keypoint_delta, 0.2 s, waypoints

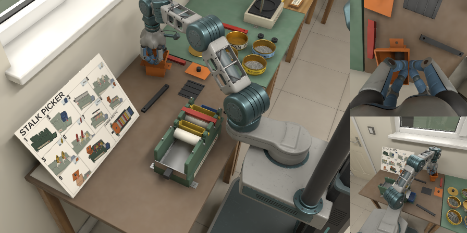R -88 1010 1196, 0 100 0, -83 0 -55, 3, tips 0 -11 157, 12 0 157, 0 12 156, -11 0 157. Camera 1115, 0 75 66, 100 0 0

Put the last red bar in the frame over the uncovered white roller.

R499501498496500498503500503t500517490i474500483m500477485r524500484
